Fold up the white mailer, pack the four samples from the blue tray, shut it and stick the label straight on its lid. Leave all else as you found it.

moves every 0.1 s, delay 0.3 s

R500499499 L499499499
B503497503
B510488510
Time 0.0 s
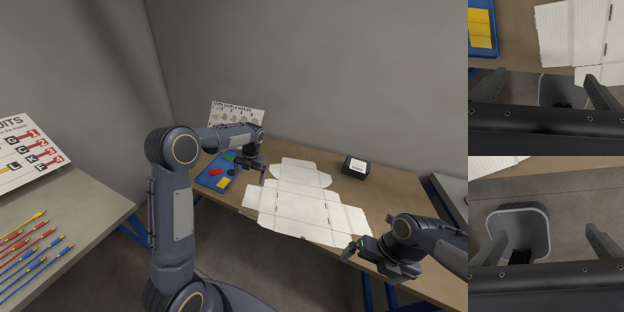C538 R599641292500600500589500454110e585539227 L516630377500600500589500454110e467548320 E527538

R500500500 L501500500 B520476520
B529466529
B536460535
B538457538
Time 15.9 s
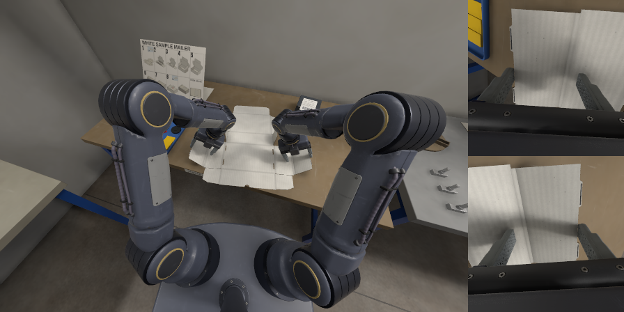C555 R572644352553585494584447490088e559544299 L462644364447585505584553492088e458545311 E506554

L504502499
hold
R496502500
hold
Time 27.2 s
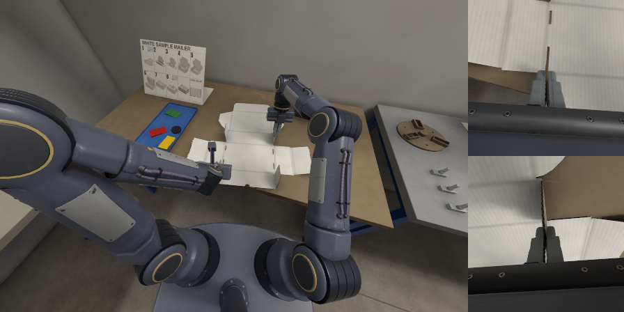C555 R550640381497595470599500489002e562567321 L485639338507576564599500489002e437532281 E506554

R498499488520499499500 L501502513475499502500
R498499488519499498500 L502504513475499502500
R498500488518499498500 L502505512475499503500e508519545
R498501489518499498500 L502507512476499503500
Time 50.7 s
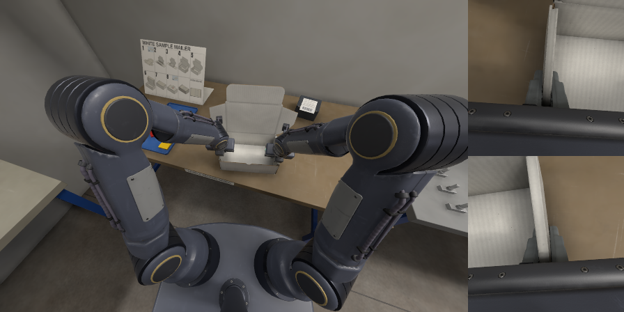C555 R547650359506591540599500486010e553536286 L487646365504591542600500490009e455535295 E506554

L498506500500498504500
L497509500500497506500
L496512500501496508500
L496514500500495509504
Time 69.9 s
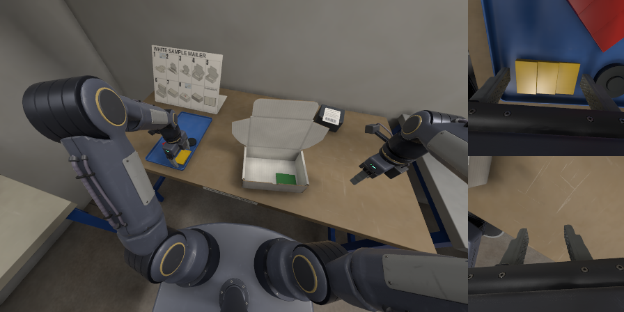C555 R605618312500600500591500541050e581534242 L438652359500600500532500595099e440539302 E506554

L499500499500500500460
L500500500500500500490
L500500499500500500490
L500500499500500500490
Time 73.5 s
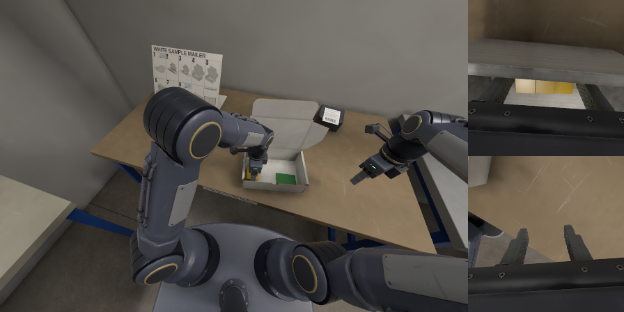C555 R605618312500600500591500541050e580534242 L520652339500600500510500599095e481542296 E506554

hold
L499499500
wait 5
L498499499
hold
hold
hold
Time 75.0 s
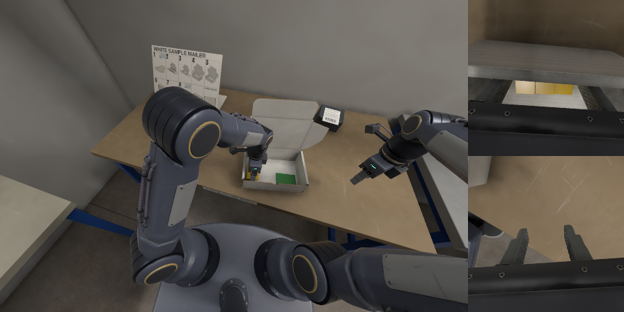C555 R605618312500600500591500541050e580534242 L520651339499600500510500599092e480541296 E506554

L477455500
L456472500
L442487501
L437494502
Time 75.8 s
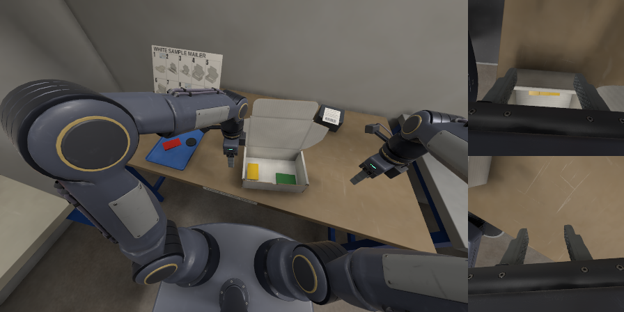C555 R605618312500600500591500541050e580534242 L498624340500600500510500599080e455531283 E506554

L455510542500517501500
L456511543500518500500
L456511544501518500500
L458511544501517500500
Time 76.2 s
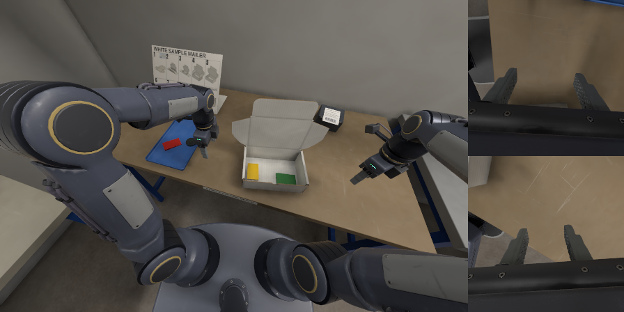C555 R605618312500600500591500541050e581534242 L472627354500600500528500596080e447532287 E506554

L463509539501515500500
L471507530501512500500
L484504516501507500500
L495501505
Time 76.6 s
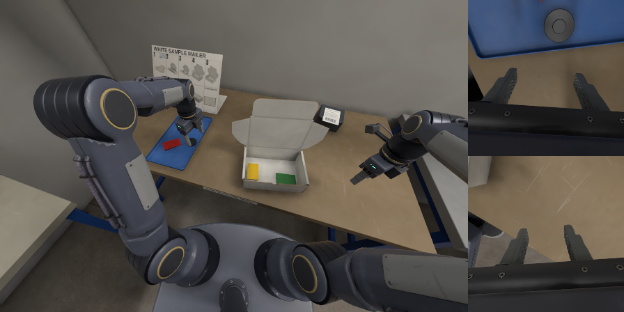C555 R605618312500600500591500541050e581534242 L454632373500600500551500586080e445538301 E506554

hold
hold
hold
hold
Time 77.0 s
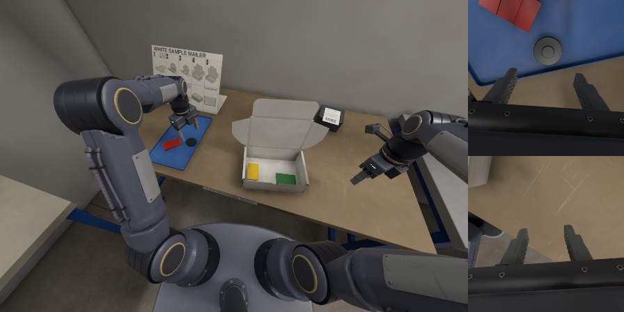C555 R605618312500600500591500541050e581534242 L448633379501600500559500581080e444542307 E506554

hold
L501499499
hold
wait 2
L494516504
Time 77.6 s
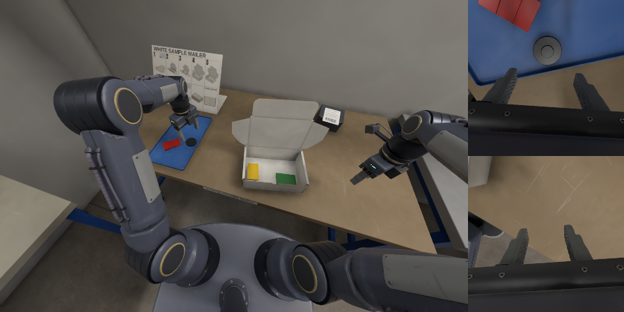C555 R605618312500600500591500541050e581534242 L449633379500600500558500581080e444542307 E506554

L489532508
L490539507
L494534503
L498525500
L499515499
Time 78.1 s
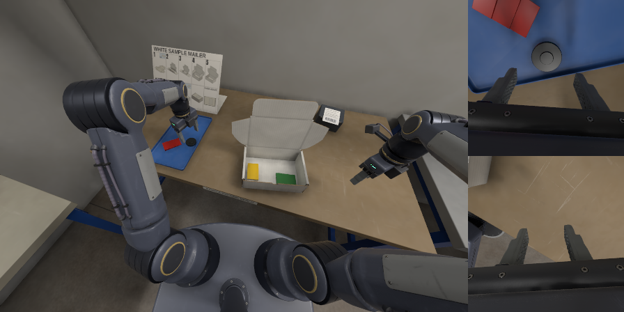C555 R605618312500600500591500541050e581534242 L447640381500600500558500581080e444545311 E506554

L500507499
hold
hold
L500499499500500500460
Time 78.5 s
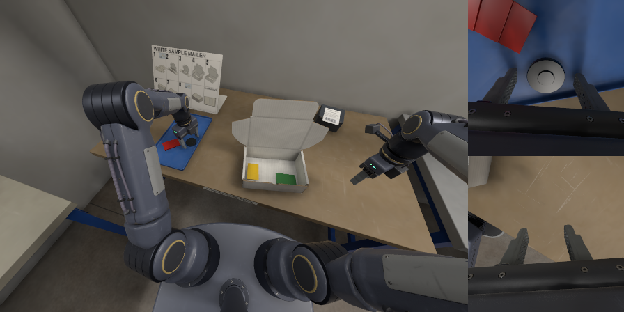C555 R605618312500600500591500541050e581534242 L445651382500600500558500581080e444549316 E506554

L500499499500500500460
L500499499500500500460
hold
L500500499500500500460
L500500499500500500460
L499499499500500500460
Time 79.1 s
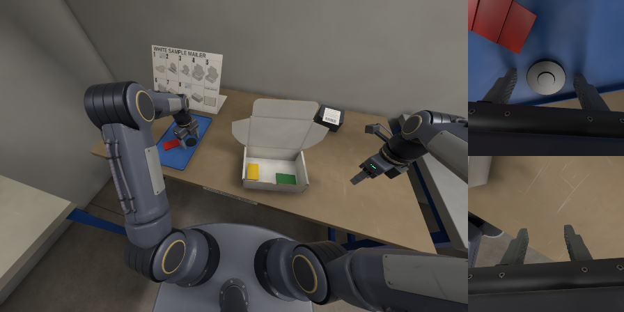C555 R605618312500600500591500541050e581534242 L445652381500600500558500581080e444549316 E506554

L499499500500500500490
L500500500500500500490
L500500499500500500490
hold
hold
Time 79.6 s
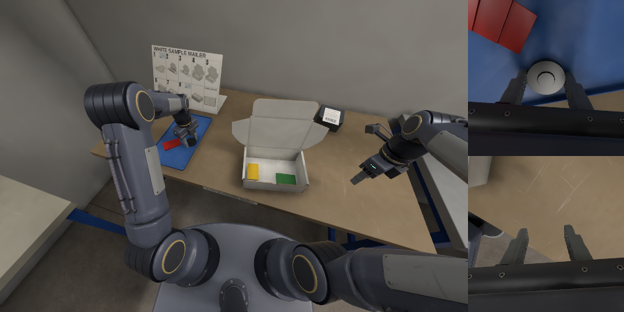C555 R605618312500600500591500541050e581534242 L445652381500600500558500581051e444549316 E506554

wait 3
L500480499500501500500
L503461495500503500500
L514456481501511500500
L525465466500520500500
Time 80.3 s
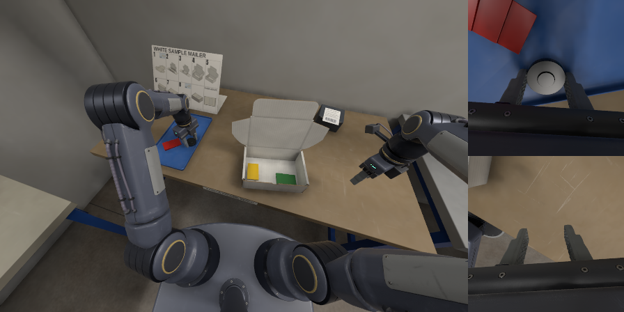C555 R605618312500600500591500541050e581534242 L445652381500600500558500581051e444549316 E506554

L534473455500526500500
L537480452499529500500
L538483450499530500500
L539483450499530500500
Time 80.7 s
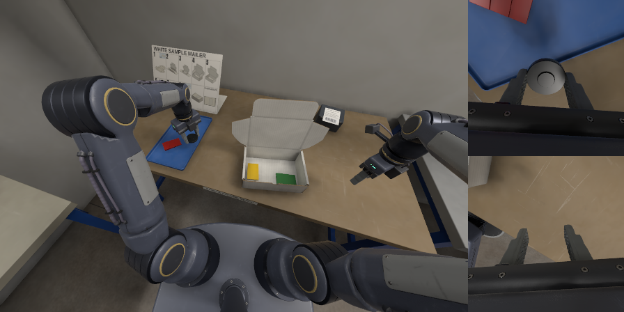C555 R605618312500600500591500541050e581534242 L453635372500600501574499567051e443541305 E506554

L541483452500529500500
L545485457500527500500
L552490470499520500500
L559494483499514500500
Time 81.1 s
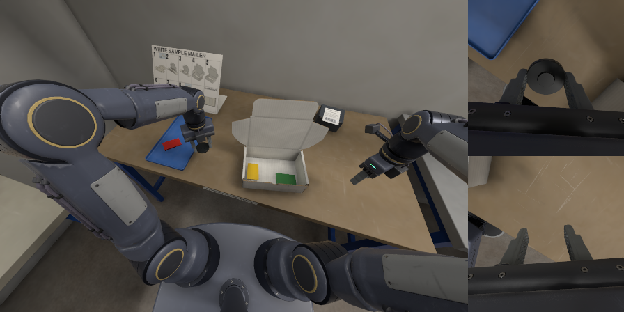C555 R605618312500600500591500541050e581534242 L469628351500600500596500529051e439534289 E506554

L563497492500508500500
L564499497500505500500
L565499500500504499500
L564499500500503499500
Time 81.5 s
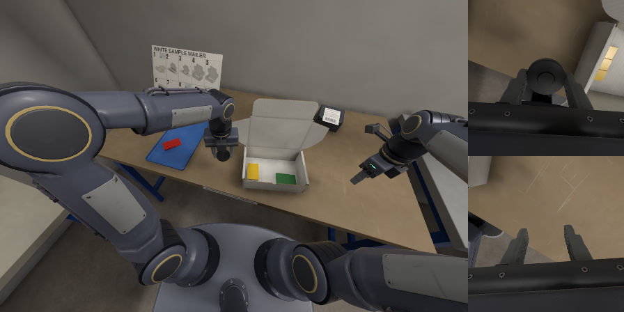C555 R605618312500600500591500541050e581534242 L492624340499600500600501502051e443532286 E506554

L565499500500504499500
L563500500500504499500
L564500500501504499500
L561502501501503499500
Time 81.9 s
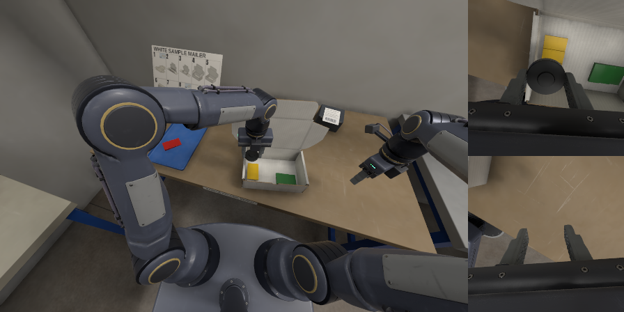C555 R605618312500600500591500541050e580534242 L517623340499600500600501498051e460536294 E506554

L553513502500503499500
L543528505
L523542507501501500500
L508550507
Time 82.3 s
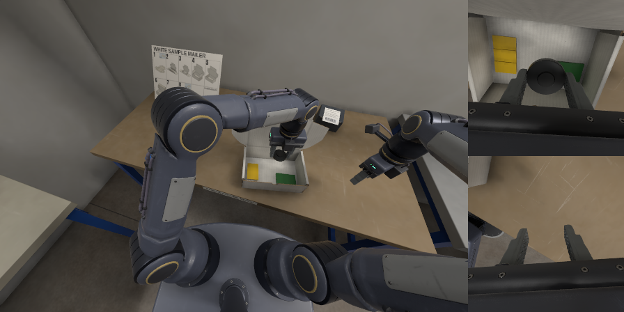C555 R605618312500600500591500541050e580534242 L547624340500600500600500491051e480543300 E506554

L499546505
L497537502500500499500
L498523500
L499512499500500499514
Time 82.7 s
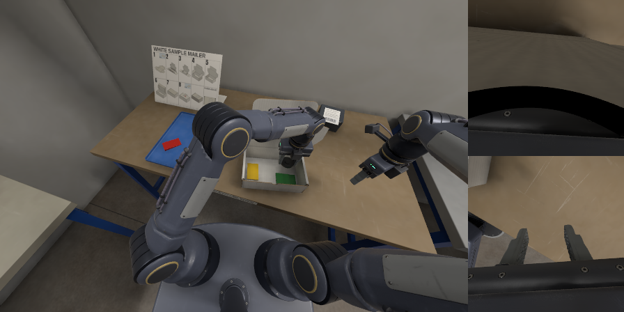C555 R605618312500600500591500541050e580534242 L556643343499600500599501490051e493554305 E506554

L499504499500500500509
hold
hold
hold
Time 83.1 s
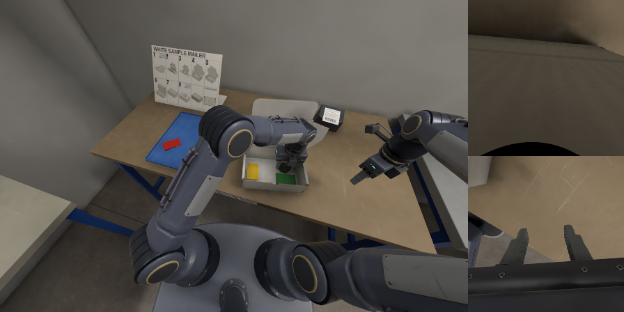C555 R605618312500600500591500541050e580534242 L556652343500600500599500490051e495558308 E506554

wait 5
L498499500
hold
hold
hold
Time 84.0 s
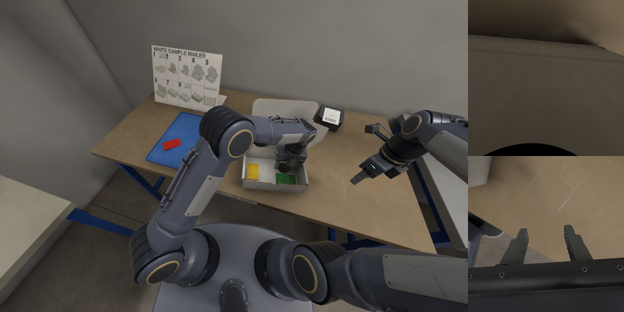C555 R605618312500600500591500541050e580534242 L556652343500600500599500490060e495558308 E506554

L499480498
L499459497
L499443494
L494443491500500500515
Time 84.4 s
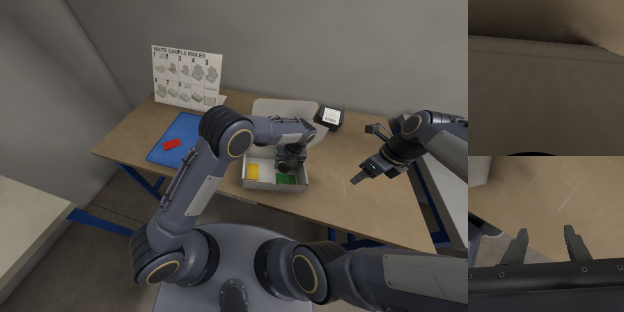C555 R605618312500600500591500541050e580534242 L555652343500600500599500490060e495558308 E506554

L474456493
L453473495
L439488498
L435495499
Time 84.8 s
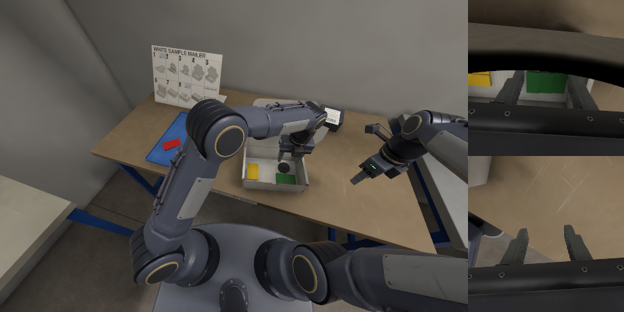C555 R605618312500600500591500541050e580534242 L554632341500600500599500490060e490550303 E506554

L435498499
L433498499
L434498498
L434499499
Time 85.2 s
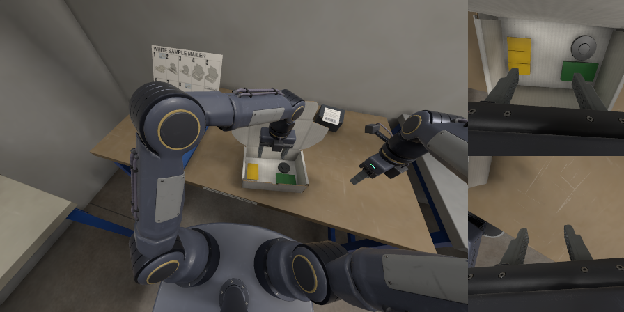C555 R605618312500600500591500541050e580534242 L532624340500600500599500490075e471539298 E506554

L435499501500502500500
L434500504500504500500
L436501510500509501500
L439504518500515501500
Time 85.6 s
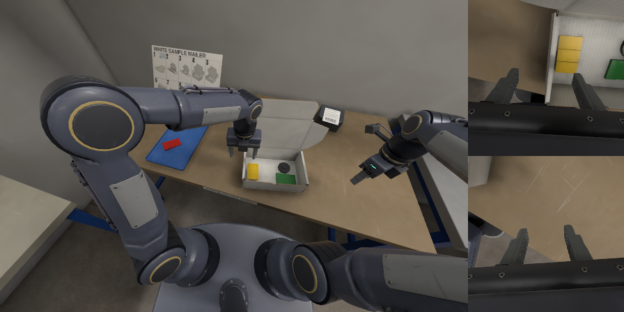C555 R605618312500600500591500541050e581534242 L504624340500600500599500490075e451534291 E506554

L442506525500521501500
L444507529500524500500
L444508530500526501500
L443508531500527501500
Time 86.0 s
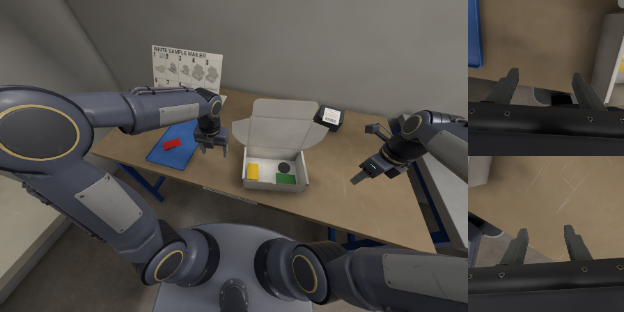C555 R605618312500600500591500541050e581534242 L477625345500600500597500476075e437533286 E506554

L443508531501527500500
L442508531501526500500
L444508531501526501500
L447508530500525501500
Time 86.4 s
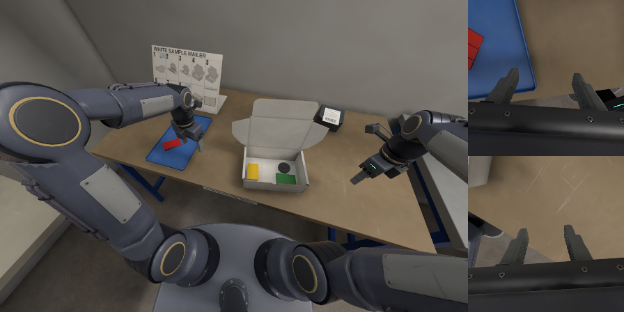C555 R605618312500600500591500541050e581534242 L454628358500600500582500443075e432536291 E506554

L452507527500523500500
L461505521501518500500
L477502512501511501500
hold
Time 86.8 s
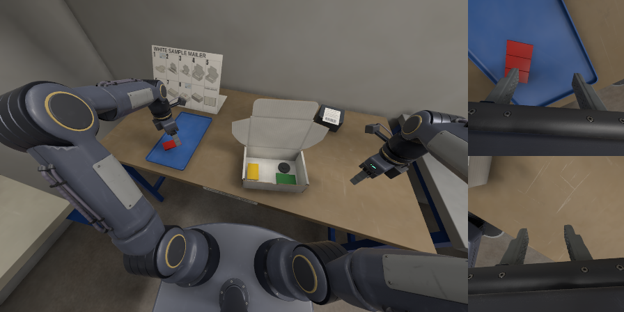C555 R605618312500600500591500541050e581534242 L430632371500600500555500417075e427542300 E506554

hold
hold
hold
hold
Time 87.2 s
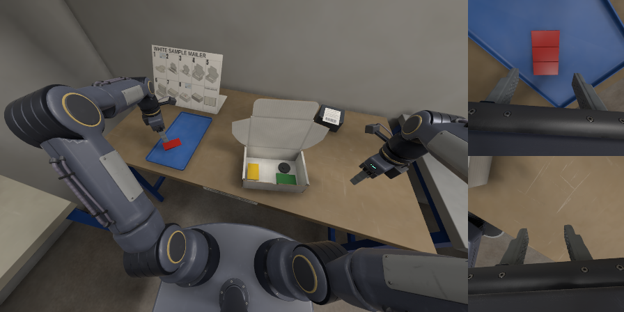C555 R605618312500600500591500541050e581534242 L419634377500600500540500408075e424546305 E506554

hold
L501500499
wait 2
L500499500
hold
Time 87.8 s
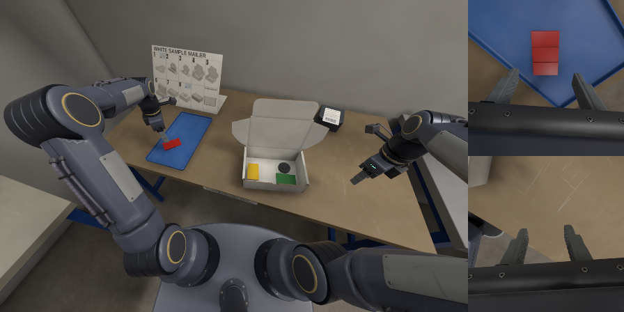C555 R605618312500600500591500541050e581534242 L420634377500600500540500408075e424546305 E506554

L502508501500498499500
L505524505500493499500
L506534506500491500500
L504535504
L502528501501498500500
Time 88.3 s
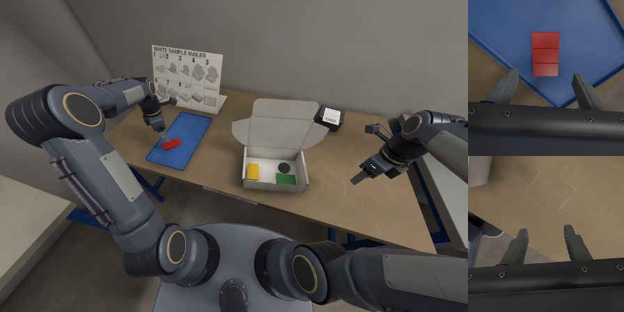C555 R605618312500600500591500541050e581534242 L420635378500600500541500409075e424546305 E506554

L500519499
L500510499
L500504499
hold
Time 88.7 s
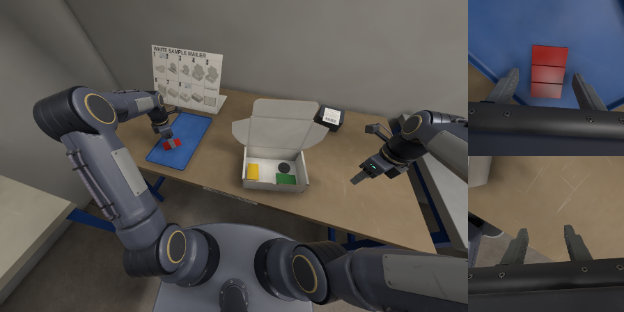C555 R605618312500600500591500541050e581534242 L422649380500600500549500413075e425551312 E506554

hold
L500499499500500500460
L500499499500500500460
L500499500500500500460
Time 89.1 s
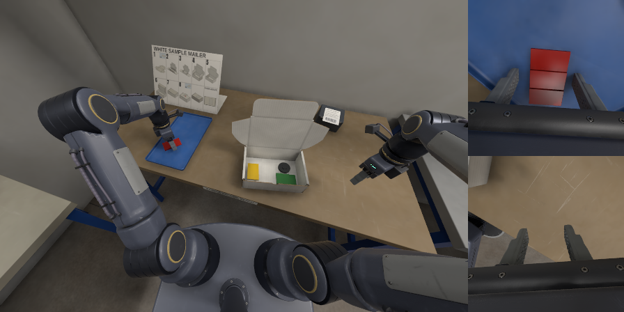C555 R605618312500600500591500541050e581534242 L422652380500600500549500413075e425552313 E506554

hold
L500499499500500500460
L500499499500500500460
L500499499500500500490
L500499499500500500490
